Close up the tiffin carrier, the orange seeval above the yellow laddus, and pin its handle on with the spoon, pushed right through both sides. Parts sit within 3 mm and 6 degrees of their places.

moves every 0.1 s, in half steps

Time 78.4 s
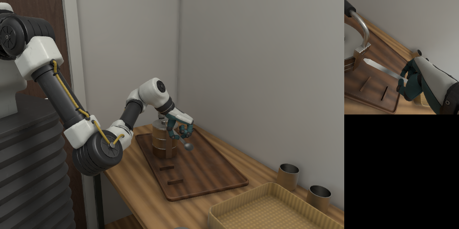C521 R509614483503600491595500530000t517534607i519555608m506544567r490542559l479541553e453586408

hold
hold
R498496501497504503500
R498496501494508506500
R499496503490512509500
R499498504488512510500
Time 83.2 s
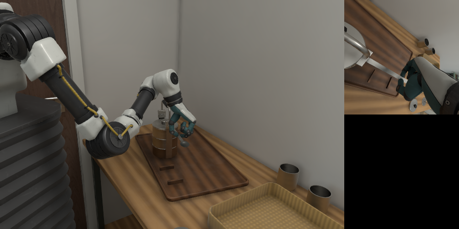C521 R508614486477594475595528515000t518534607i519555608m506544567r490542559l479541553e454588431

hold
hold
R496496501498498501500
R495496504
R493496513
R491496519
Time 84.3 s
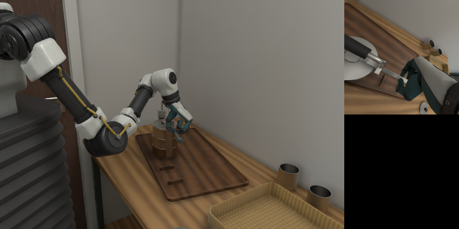C521 R504614497473596489594529517000t518534607i519555608m506544567r490542559l479541553e452590435

R484500549527506506500
R483502547527504506500
R484500543525502507500
R486500536523500507500
R489498531521498506500
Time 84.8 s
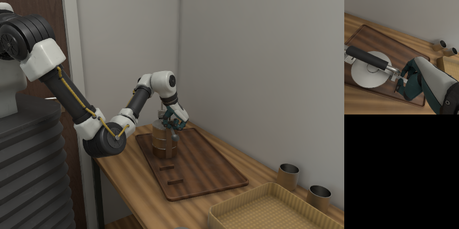C521 R501615507468594508593530520000t518534607i519555608m506544567r490542559l479541553e451590435

hold
R496498508
hold
hold
hold
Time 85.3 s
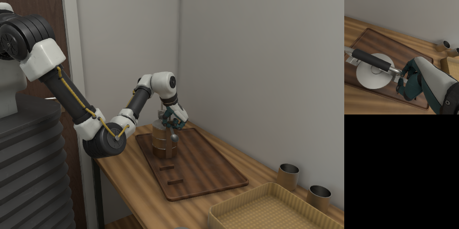C521 R500615510466593513593530523000t518535607i519555608m506544567r490542559l479541553e451590434

Rt500502499i500499500
Rt500499500i500499500
Rt500498500i500502500
Rt500496500i500504500
Rt500493500i499510499m500500502r500500502l500500501
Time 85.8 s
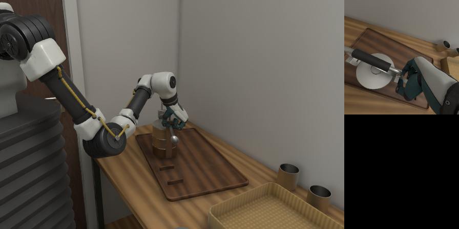C521 R500615510466593513593530523003t518532607i519557608m506544567r490542559l479541553e451590434

Rt500497500m500499505r500500503
Rt499499500i499505500m500499505r500501503l500499502
Rm500500505r500500503
R500500492503500497500t498490500i498511500l500500502
R504506478510498491500r500500502l500500502
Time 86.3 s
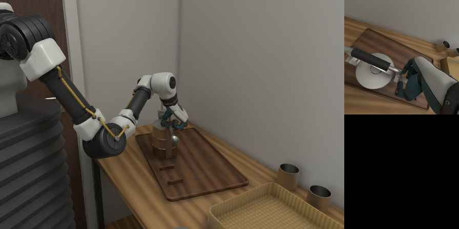C521 R500616509468594514593529523018t517524607i517570608m506544573r490542563l478540556e451590433

R506512465516498484500t499491500m500500501r500500502
R508514460519496481500l500500502
R508516458521496481500i500501500r500499501
R509518455521496481500l501500501
R508516460521496481500r500499501
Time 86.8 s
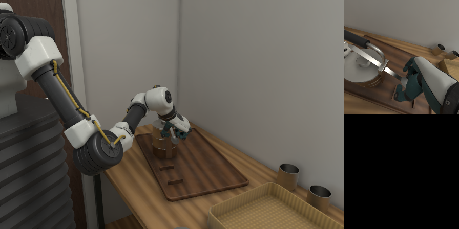C521 R504620499481594529595510529027t516518607i516576607m506544574r490541565l478540559e453585408

R508514464517496482500r500499501l501499501
R505510475513498488500
R501504489
R499500498503500497500
R499498503
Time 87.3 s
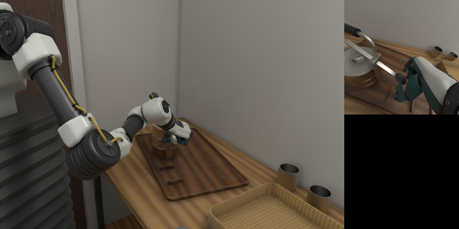C521 R505622495488593536595500531027t516518607i516576607m506544574r490540566l479539559e453579396

R499498503500500500500
hold
hold
hold
R496498501500504500500
R494498502502508499500t501506499i501494500
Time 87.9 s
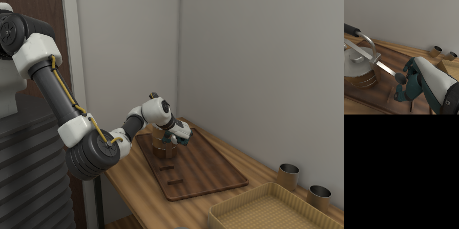C521 R505622495488592536596501529026t516518607i516576607m506544574r490540566l479539559e453580396

Rt501512499i501488500
R496498501500504500500t501511500i501488500
Ri501490500
Rt499494500i500500499
Rt499496498i500499498m500500498r500500498l500500499
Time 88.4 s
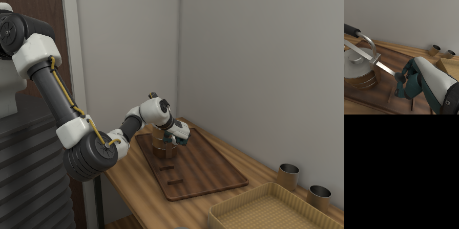C521 R505622495489592537596500527015t517524607i517565608m506544574r490540566l479539559e452581396

Rt499499498i500498497m500500497r500500497l500500497
Rt500500499i500499499m500500497r500500497l501500497
R499498503t500502500i500497500m500500497r500500497
Rt501502500m500500497r500500497l500501498
Rt501503500i501497500m500500497
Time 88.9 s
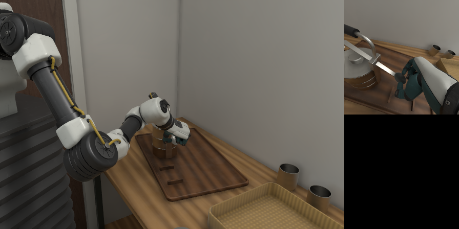C521 R505622495489592537596500527014t516525606i518564607m506544569r490540561l479540555e452581397

Rt501504499i501495499m500500497r500501498l500501498
Ri501494498r500501498l500501498
Rt501504498i501493497m500500497r500501498
R499498504r500501498l500501498
hold
Rm500501498r500501498l500501498
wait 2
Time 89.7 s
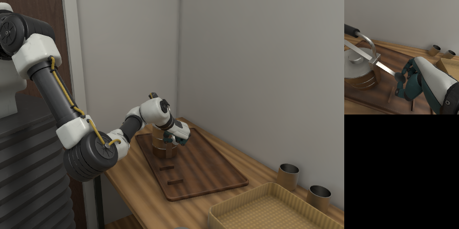C521 R505623495489592537596500527013t517526607i518565608m506545563r490542557l478542551e452581397

R499494503495496497500r499501499
R498488501490490495500
R500482500482486491500
R500480500478486490500
R499478503474490489500
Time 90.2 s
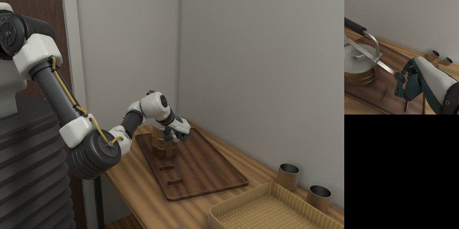C521 R505620494492596525594499535013t518526607i518564608m506545563r490543556l478542551e453581398

R497476505472494490500
R497474509470496491500t498503498
R495474510470498492500
R495478510475498493500
R494484508481500493500
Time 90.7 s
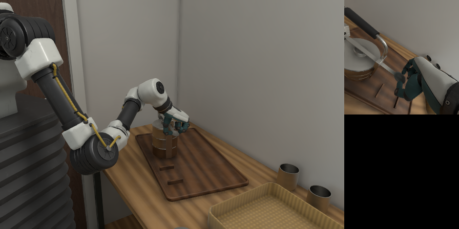C521 R505614495499600503593500538013t519527607i518564608m506545563r490543556l478542551e449590414

R495490506489500497500
hold
hold
hold
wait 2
Rt497503497
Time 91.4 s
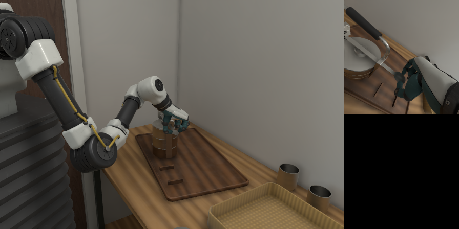C521 R505614495499600499593501538013t518527607i518564608m506545563r490543556l478542551e447591418

R497498499
hold
hold
hold
R494496506499502498500
R489496512497504499500
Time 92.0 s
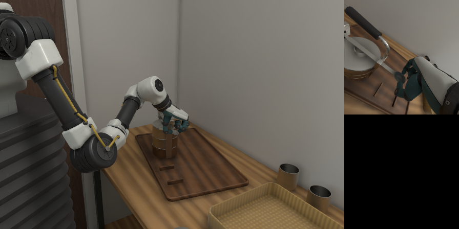C521 R505614495500600499593501537013t518527607i518565608m506545563r490543556l478542551e447592419

R487496519497504499500
R489496524
R490496528
R491496532499502498500t497502498i502492496
R492496534497504499500
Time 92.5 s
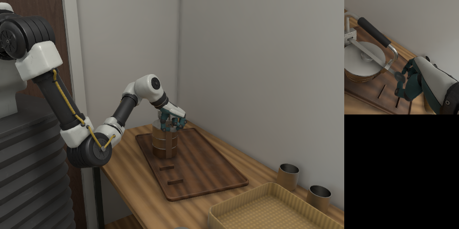C521 R503614501500600498594500535013t517527607i518565608m506545563r490543556l478542551e441595429

R492496536497504499500
R493496525
R495498512500502500500
hold
hold
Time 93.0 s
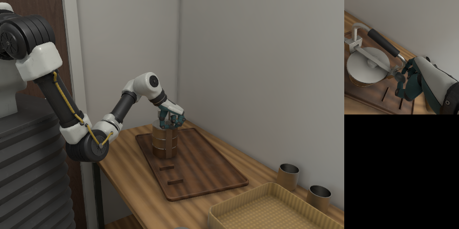C521 R502613506501600497595501532013t517526607i518565608m506545563r490543556l478542551e438597437

hold
hold
Rt498502499i500494497
Rt499501500i500498499
Rt500499500i500501500
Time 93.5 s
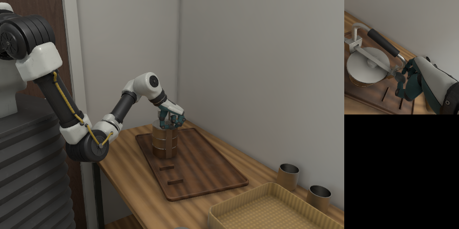C521 R502613506500600497595501532013t516526607i518565608m506545563r490543556l478542551e437597437

Rt500496500i500503500
Rt500494500i500506500
Rt500495500i499508500m500499505r500499502l501498502
Rm500498507r501497504l500499503
Ri499503500m500499507r500498506l501498506
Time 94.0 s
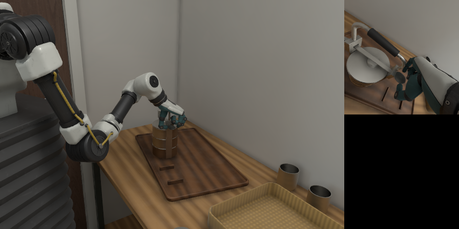C521 R502614506500600497595501532022t516520607i517573608m506543568r490541558l478541553e438597437

R497492499m500500506r500499503l500499503
R501470491r500500502l501498503
R505444482r500500502l501499503
R510420463m500500501
R514408450r500500502
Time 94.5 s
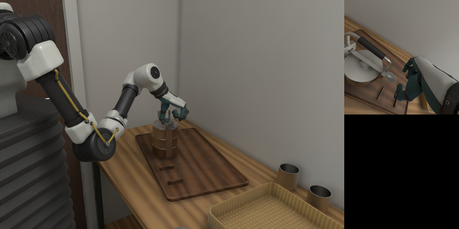C521 R503603501501600497595500532023t516520607i517573608m506543574r490540564l479539559e443594434

R513418448r500500502
R510438459r500500502l500500501
R504464478
hold
hold
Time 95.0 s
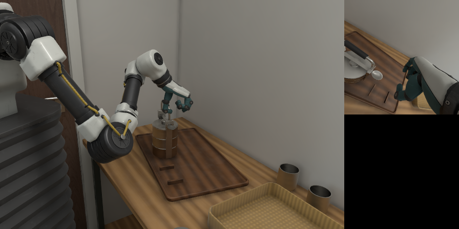C521 R505592493500600497595500532023t516520607i517573608m506543574r490540566l479539560e458586423

hold
hold
R498498501
hold
hold
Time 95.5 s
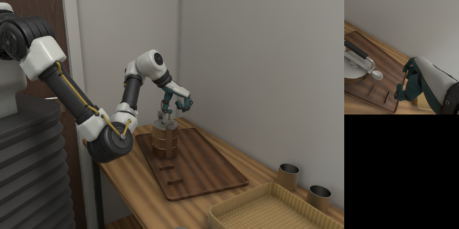C521 R505592493500600497595501532023t516520607i517573608m506543574r490540566l479539560e458586423

hold
hold
hold
hold
hold
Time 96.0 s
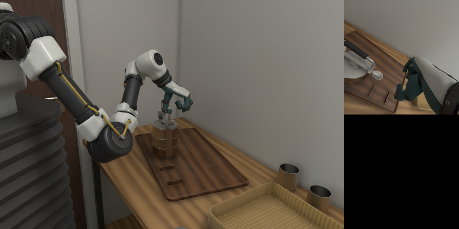C521 R505592493500600497595501532023t516520607i517573608m506543574r490540566l479539560e458586423

hold
hold
hold
hold
hold
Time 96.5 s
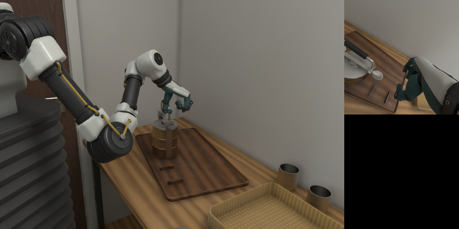C521 R505592493500600497595501532023t516520607i517573608m506543574r490540566l479539560e458586423

done
